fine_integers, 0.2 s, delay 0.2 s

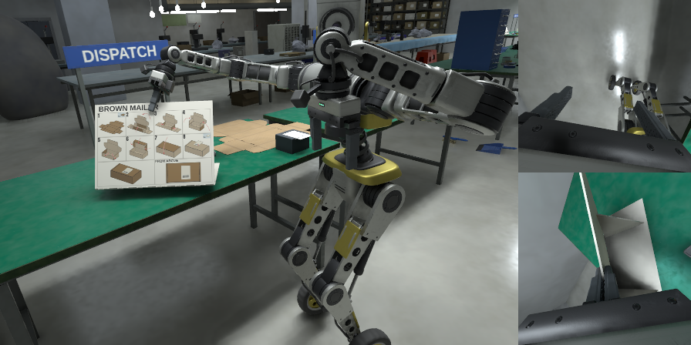R 580 -362 292, 49 28 -83, -35 -81 -48, 3. L 320 361 302, -7 -2 -100, -1 -100 2, 110. Base. Camera 721 905 552, -36 -84 -40, -91 41 -4
57965,-36157,29164,-25846,6538,-6000,284,31976,36150,30237,31231,-145,-1130,11000,0,0,0

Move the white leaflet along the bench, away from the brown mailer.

58813,-36014,29412,-25603,7495,-6162,385,31959,36161,30236,31226,-147,-1130,11000,-8,8,0
